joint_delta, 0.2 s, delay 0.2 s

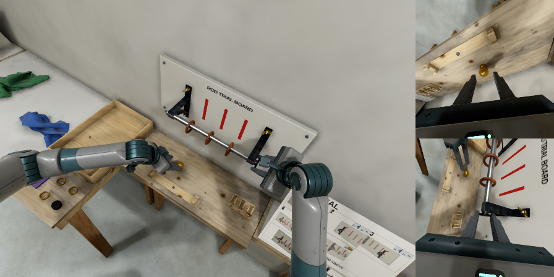R joints 47 21 -27 106 50 -95 125, 701 -99 318, 43 45 -78, 86 5 50, 33. L joints 28 37 -46 107 27 -69 32, 648 205 76, 55 -16 -82, 29 96 0, 52. Torso joints 909. Base. Camera 231 -115 951, 56 25 -79, 56 -82 14

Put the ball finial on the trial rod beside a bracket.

R500500499499499500499490 L501497499492500505497500 B500500500
